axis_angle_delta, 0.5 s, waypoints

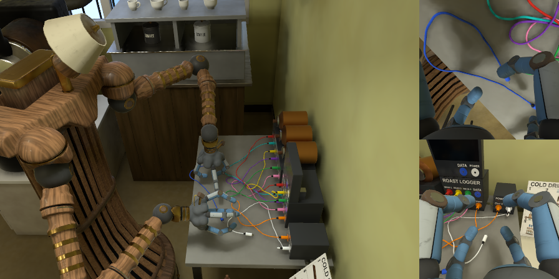R 677 -18 197, 89 42 -18, 19 -69 -69, 76, tips 0 -48 179, 48 0 179, 0 48 179, -48 0 179. L 487 274 69, 0 0 -100, 87 49 0, 44, tips 0 32 162, 146 0 158, 0 -32 163, -146 0 157. Base. Camera 915 -870 1328, -27 72 -64, 95 31 -5

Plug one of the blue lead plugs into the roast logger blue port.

right position: 0.0 -0.1 0.0; rotation: -0.66 -0.37 0.65 0.1; gripper: 7.7; thumb: 0.0 0.0 0.0; index: 0.0 0.0 0.0; middle: 0.0 0.0 0.0; ring: -0.1 0.0 0.0
left position: 3.6 -8.5 0.2; rotation: 0.06 -0.09 -0.99 3.5; gripper: 4.4; thumb: 0.0 0.1 0.0; index: 0.0 0.0 0.1; middle: 0.0 0.0 0.0; ring: 0.0 0.0 0.0
base: 0.0 0.0 0.0
